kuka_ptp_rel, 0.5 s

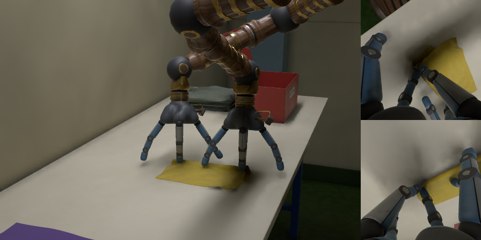R joints 52 69 -111 92 81 -65 -68, 635 -220 29, -9 23 -97, -35 91 24, 0, tips 0 -10 181, 129 0 171, 0 9 182, -116 0 177. L joints -18 76 -116 79 86 -75 22, 428 -226 30, -4 24 -97, -19 95 24, 0, tips 0 7 182, 116 0 177, 0 -11 181, -115 0 177. Torso joints 453. Base. Camera 93 1127 589, 35 -89 -29, -93 -37 -1

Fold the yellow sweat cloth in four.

R: PTP_REL {A1 0.99, A2 0.58, A3 0.32, A4 0.58, A5 0.51, A6 -0.56, A7 -0.66}
R: GRIP(0.1)
R: SET_thumb({thumb_x 0.0, thumb_y -32.7, thumb_z 15.0})
R: SET_index({index_x 9.4, index_y 0.0, index_z -6.5})
R: SET_middle({middle_x 0.1, middle_y 43.2, middle_z 21.6})
R: SET_ring({ring_x -20.5, ring_y 0.0, ring_z -11.2})
L: PTP_REL {A1 -0.78, A2 0.24, A3 0.88, A4 -0.84, A5 0.48, A6 -0.78, A7 -0.32}
L: SET_thumb({thumb_x 0.0, thumb_y 35.5, thumb_z 13.1})
L: SET_index({index_x 20.1, index_y 0.0, index_z -11.3})
L: SET_middle({middle_x 0.0, middle_y -39.4, middle_z 21.3})
L: SET_ring({ring_x -19.9, ring_y 0.0, ring_z -11.2})
